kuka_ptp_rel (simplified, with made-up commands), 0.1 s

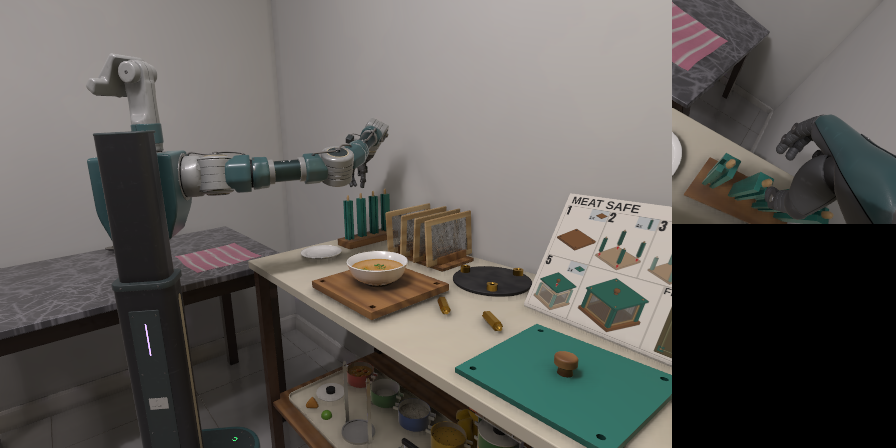R joints 80 81 -58 56 105 -87 -52, 470 -603 232, -3 1 -100, 88 47 -2, 42, tips 15 18 124, 23 75 125, 6 75 125, -10 40 66, -21 39 60. Torso joints 643. Base. Camera -1123 -422 476, 97 -6 -24, -7 -100 -5

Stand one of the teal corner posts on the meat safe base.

PTP_REL {A1 -0.35, A2 -0.08, A3 -0.04, A4 -0.62, A5 0.39, A6 0.11, A7 -0.98}
GRIP(41.1)
